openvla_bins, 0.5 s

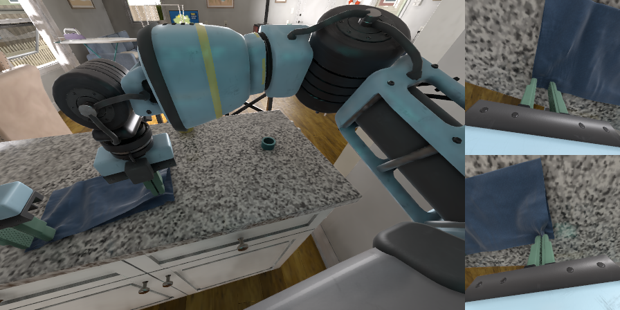R -165 73 342, 0 72 69, 92 -27 29, 2. L -371 155 291, 0 72 69, 92 -26 28, 24. Camera 1252, 0 -73 -69

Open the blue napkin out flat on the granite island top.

128 128 128 128 128 128 0 129 132 132 128 128 128 27
